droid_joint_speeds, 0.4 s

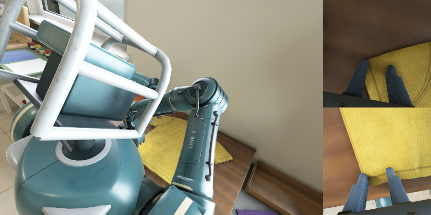R joints 123 -16 -117 99 -57 54 -84, 288 123 14, 0 0 -100, 1 -100 0, 30. L joints 110 35 -125 89 -85 58 -127, 569 206 16, 27 1 -96, 2 -100 0, 30. Torso joints 264. Base. Camera -99 -248 614, 70 45 -56, 60 -79 12

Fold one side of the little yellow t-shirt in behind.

[0.01, 0.01, 0.00, 0.01, 0.00, 0.00, 0.01, 0.81, -0.01, -0.02, 0.00, -0.01, 0.00, 0.00, 0.01, 0.82, 0.000, 0.000, 0.000, 0.000]
